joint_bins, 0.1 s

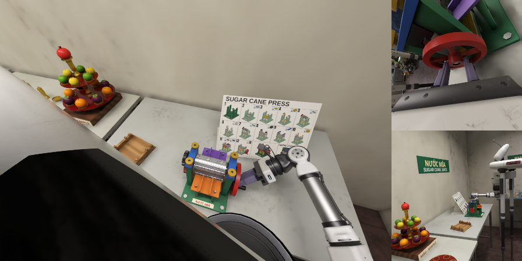R joints 73 64 -96 111 122 -98 -46, 537 37 91, -60 60 -53, 77 24 -59, 33. Torso joints 682. Base. Head 34 49. Camera 235 45 671, 54 37 -75, 57 -82 0

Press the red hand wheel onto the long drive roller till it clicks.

128 128 128 128 128 128 128 0 128 128 128 128 128 128
